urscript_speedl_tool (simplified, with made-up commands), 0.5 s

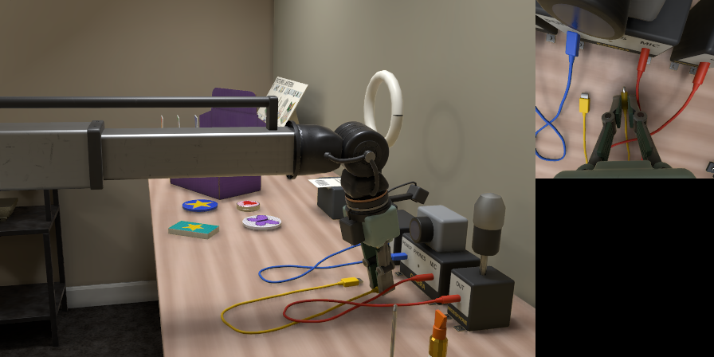R 185 373 836, 23 97 12, 46 0 -89, 10. Base. Camera 408, 0 24 97, 100 -1 0

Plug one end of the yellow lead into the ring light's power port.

speedl(in_tool([0.055, -0.130, -0.172, -0.03, 0.00, 0.13]), a=5)
rq_move(255)
set_base([0.000, 0.000, 0.000])
